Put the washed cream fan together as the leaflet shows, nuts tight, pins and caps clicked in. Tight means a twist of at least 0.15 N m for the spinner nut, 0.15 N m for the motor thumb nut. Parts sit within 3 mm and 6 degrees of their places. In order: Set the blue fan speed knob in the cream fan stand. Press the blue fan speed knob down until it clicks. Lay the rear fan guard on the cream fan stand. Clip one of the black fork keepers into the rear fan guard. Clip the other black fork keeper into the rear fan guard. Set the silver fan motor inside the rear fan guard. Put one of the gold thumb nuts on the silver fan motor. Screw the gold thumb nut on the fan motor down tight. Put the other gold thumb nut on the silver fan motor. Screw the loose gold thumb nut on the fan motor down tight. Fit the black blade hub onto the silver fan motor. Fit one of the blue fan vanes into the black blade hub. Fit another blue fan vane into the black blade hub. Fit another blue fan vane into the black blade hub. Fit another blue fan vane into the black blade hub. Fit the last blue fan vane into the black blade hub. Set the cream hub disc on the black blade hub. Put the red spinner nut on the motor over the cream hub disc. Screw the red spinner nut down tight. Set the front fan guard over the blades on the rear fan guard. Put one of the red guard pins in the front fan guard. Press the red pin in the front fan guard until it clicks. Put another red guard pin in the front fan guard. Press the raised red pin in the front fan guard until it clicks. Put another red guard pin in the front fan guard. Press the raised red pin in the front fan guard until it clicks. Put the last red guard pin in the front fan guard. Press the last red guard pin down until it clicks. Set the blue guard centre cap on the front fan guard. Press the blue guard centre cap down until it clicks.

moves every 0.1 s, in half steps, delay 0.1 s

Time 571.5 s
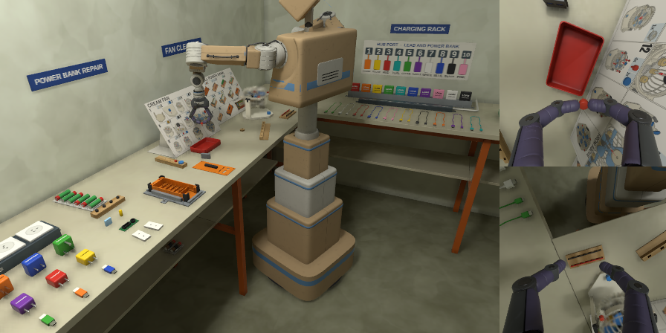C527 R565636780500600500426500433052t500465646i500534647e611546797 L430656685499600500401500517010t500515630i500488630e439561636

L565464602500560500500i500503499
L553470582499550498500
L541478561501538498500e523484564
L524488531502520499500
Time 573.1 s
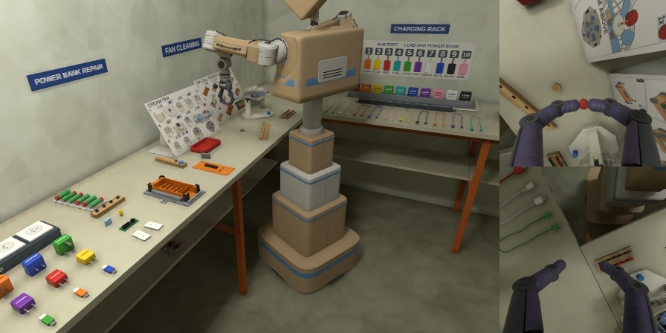C527 R589637793500600500417500444052t500465646i500534647e637546803 L459649738500600500428500569010t500515630i500488630e453555689

B505486482
B507489483
B514481472
B519474463
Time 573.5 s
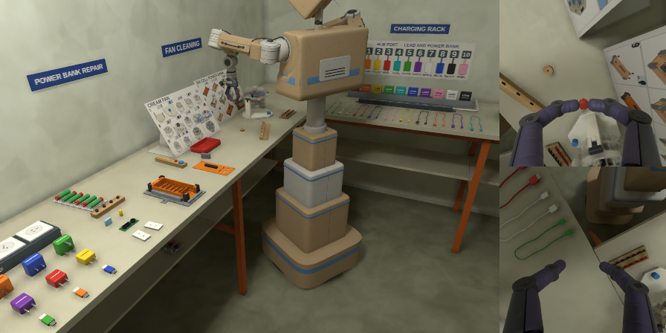C527 R602635798501600501413501451052t500465646i500534647e649545806 L467649754500600501434500575010t500515630i500488630e457555704

B517476466
B510486480
hold
hold
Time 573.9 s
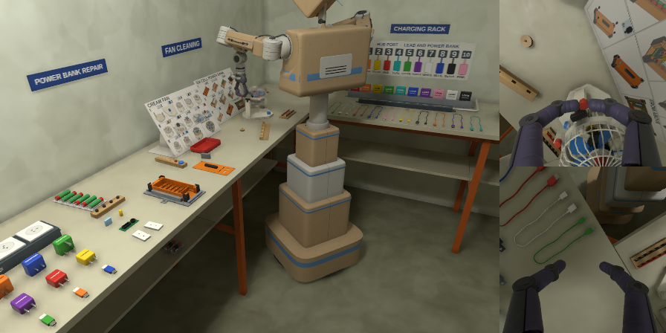C527 R617637809500600499409499458052t500465646i500534647e664546809 L479649775499600499440500580010t500515630i500488630e464555726

L491498487
hold
hold
hold
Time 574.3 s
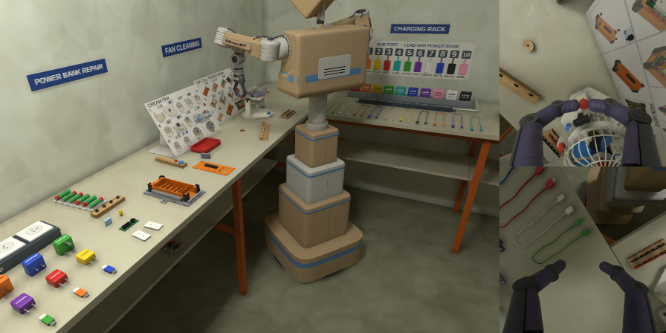C527 R615636806500600500409500458052t500465646i500534647e664546809 L477649773500600500440500580010t500515630i500488630e463555726

hold
hold
hold
hold
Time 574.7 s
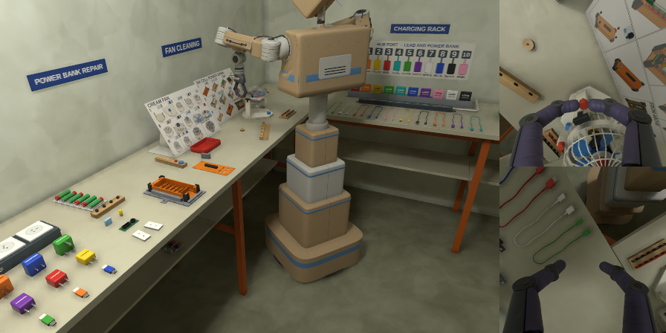C527 R615636806500600500409500458052t500465646i500534647e664546809 L478648773500600500440500580010t500515630i500488630e463555726

L503494522499512503500
L505492547501526504500
L506488570500536507500
L506488582501542509500
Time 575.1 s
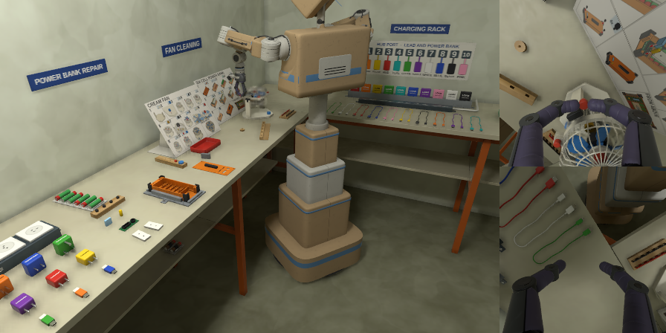C527 R615636806500600500409500458052t500465646i500534647e664546809 L478648778499600500447499585010t500515630i500488630e467554730

L508488574502538511500i500504498
L505490554503530508500
L502492528502518503500t500497499i500505497
Lt500498500i500503499
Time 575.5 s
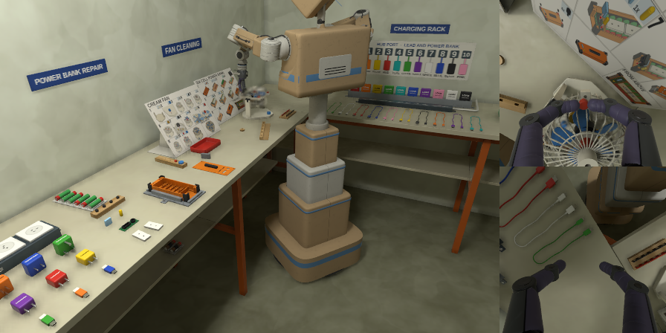C527 R615636807500600500409500458052t500465646i500534647e664546809 L479646793493600501471497596010t500515630i500488630e480554741

hold
hold
L501498497501500502500t500498499
L501498497
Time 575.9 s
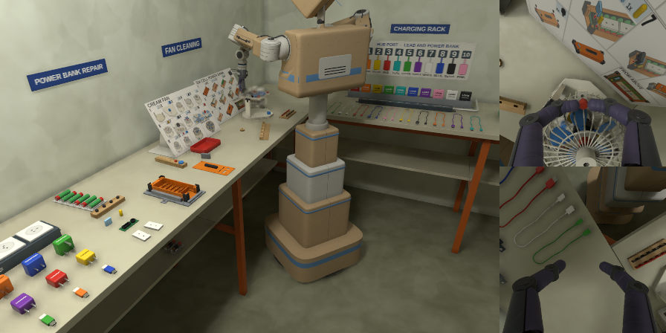C527 R615636806500600500409500458052t500465646i500534647e664546809 L479646794493600502474496596010t500515631i500488630e481554742

L502502496
L502508496
L502510496
L502506496
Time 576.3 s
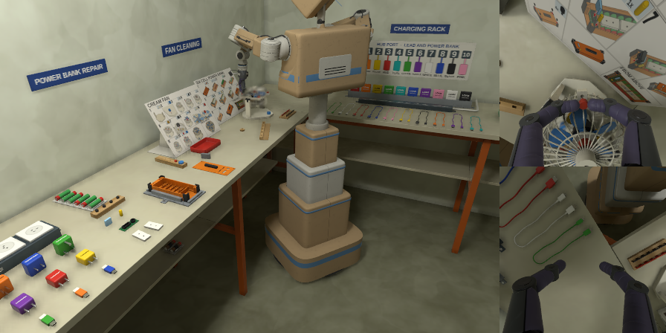C527 R615636806500600500409500458052t500465646i500534647e664546809 L479647794492600502474496596010t500515630i500488630e481555742

L502500496501500502500
hold
hold
hold
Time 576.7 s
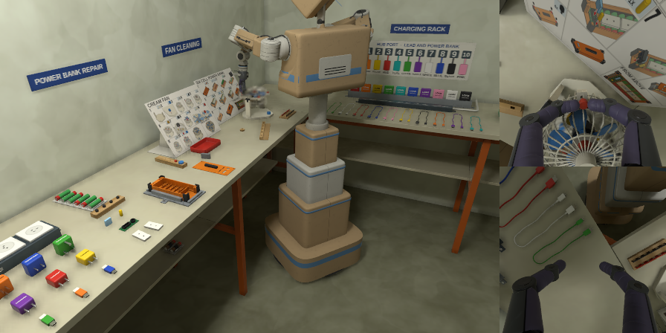C527 R615636806500600500409500458052t500465646i500534647e664546809 L479648794492600503474495596010t500515630i500488630e481555742

hold
L499498496
L497500495
L496500493
L498498494
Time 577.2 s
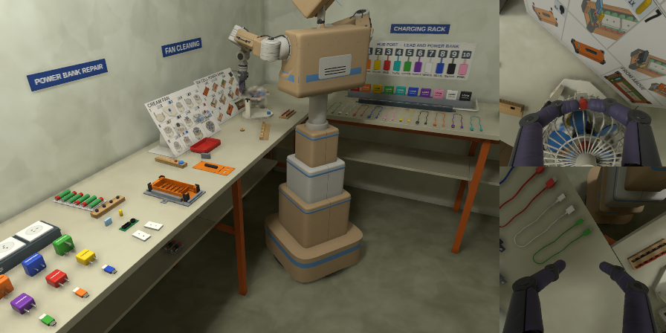C527 R615636806500600500409500458052t500465646i500534647e664546809 L479648794492600503474495596010t500515630i500488630e481556742

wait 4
L502498496
L502500496
L502502496
hold
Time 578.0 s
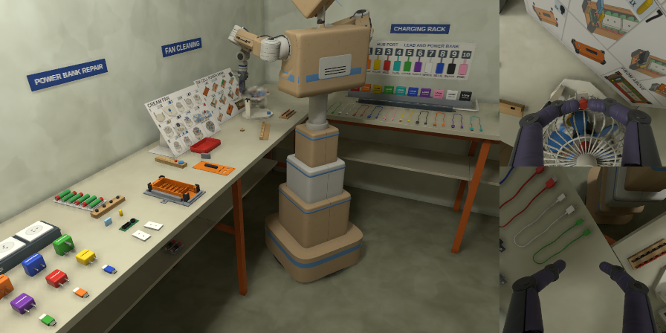C527 R615636806500600500409500458052t500465646i500534647e664546809 L479648794492600503474495596010t500515630i500488630e481556742

L499502496
L499504496
L499506496
L501506497
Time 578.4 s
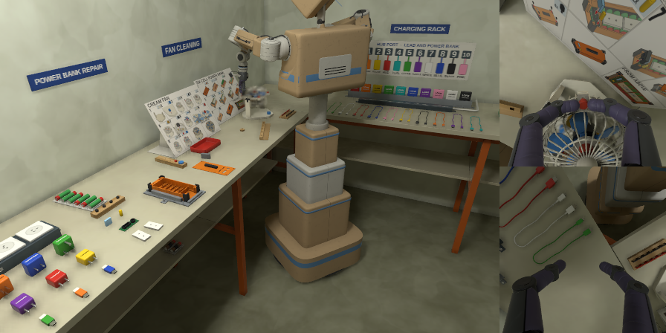C527 R615636806500600500409500458052t500465646i500534647e664546809 L479649794492600502474495596010t500515630i500488630e481556742

L501506497
L501506497
L501506497
L501504497
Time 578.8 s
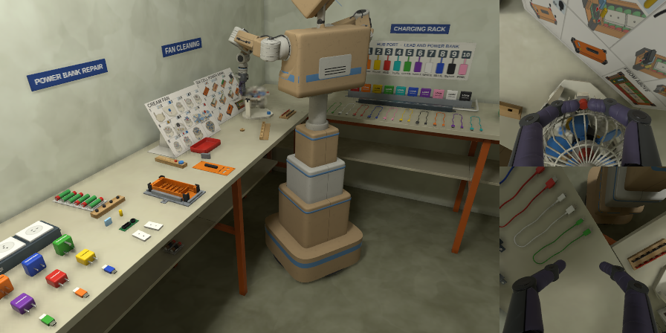C527 R615636806500600500409500458052t500465646i500534647e664546809 L479651794492600502474495596010t500515630i500488631e481558742

hold
hold
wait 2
Lt500498498
hold
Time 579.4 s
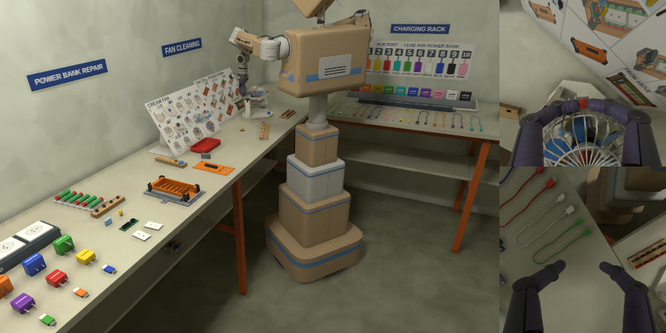C527 R615636806500600500409500458052t500465646i500534647e664546809 L479652794492600503474495596010t500515630i500488631e481558743

Lt500499499i500501499
Lt500501501i500499500
Lt500503501i500497500
Lt500504500i500497500
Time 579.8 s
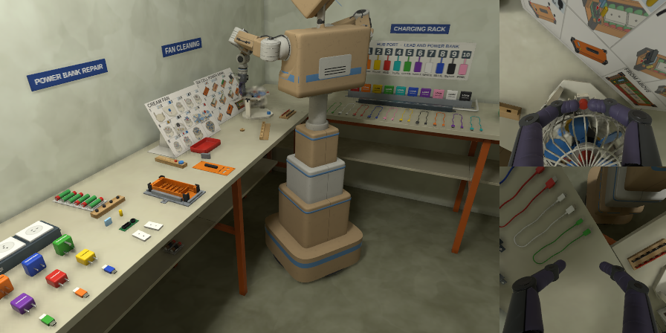C527 R615636806500600500409500458052t500465646i500534647e664546809 L479652794492600503474495596011t500515630i500487630e481558743

L501498494t500503500
Lt500501500i500497500
Lt500499500
hold
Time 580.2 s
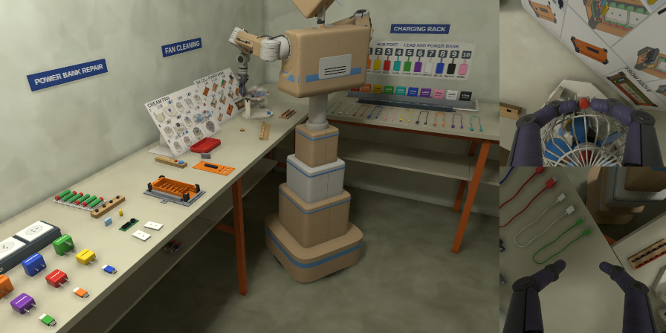C527 R615636807500600500409500458052t500465646i500534647e664546809 L479652794492600502474495596017t500519630i500485630e481558742

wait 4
L501492497
L501488497
L501484497
L499484496t500497500i500502500
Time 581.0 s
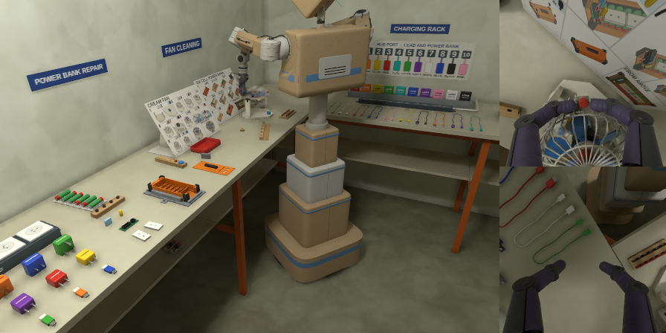C527 R615636806500600500409500458052t500465646i500534647e664546809 L479651794492600503474495596018t500518630i500483630e481558742

L501486497t500495500i500505500
L499492498t500495500
L498498501t500496500i500505500
L498498501t500497500i500505500
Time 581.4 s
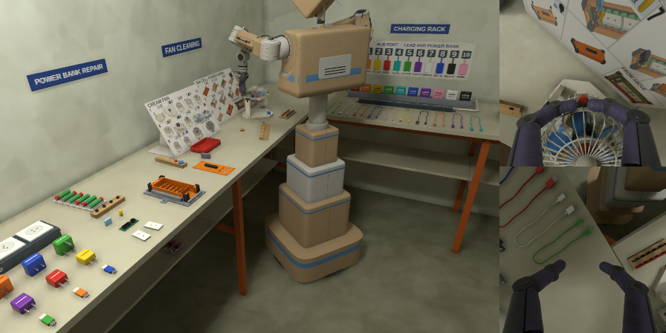C527 R615636806500600500409500458052t500465646i500534647e664546809 L479649794492600503474495596010t500513630i500486631e481556742

L500498500t500497500i500505500
Lt500497500i500505500
Lt500496500i500505500
Lt500496500i500504500
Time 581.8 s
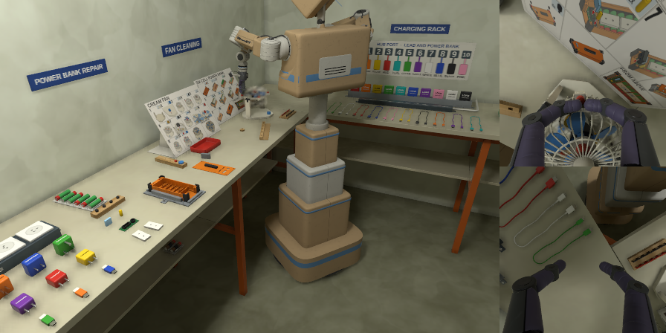C527 R615636807500600500409500458052t500465646i500534647e664546809 L479649795492600502474496596001t500510630i500492631e482557743

Lt500496500i500503500
L499500496t500498498i500504497
L499506496i500505497
L498510497t500498498
L499510498t500498499
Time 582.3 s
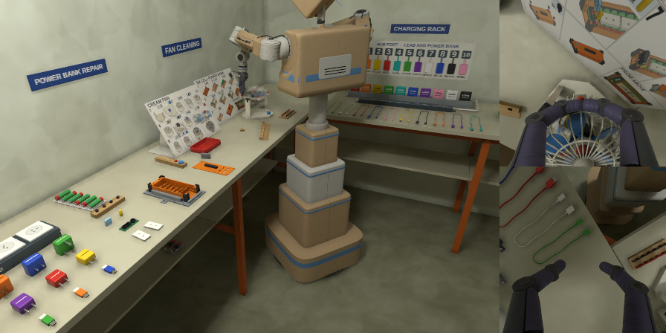C527 R615636806500600500409500458052t500465646i500534647e664546809 L479650795492600503474495596000t500507630i500494631e482557743

L499510498
L499510496i500505498
L499512496t500490494i500515491
Lt500484489i500523483
